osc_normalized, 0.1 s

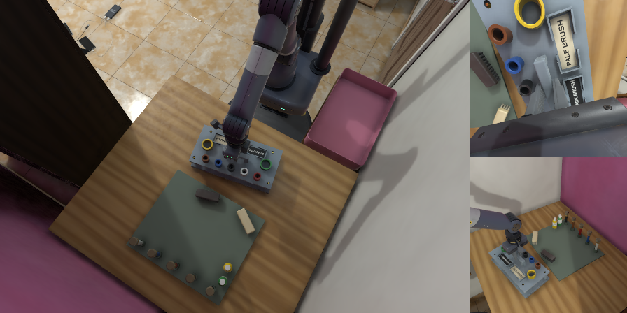R 479 12 114, 0 0 -100, -99 -11 0, 18. Base. Camera 824 168 1116, -31 -14 -94, -44 90 1

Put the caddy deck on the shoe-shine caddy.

[-0.001, 0.000, -0.011, 0.000, 0.000, 0.000, 1.00, 0.000, 0.000, 0.000]
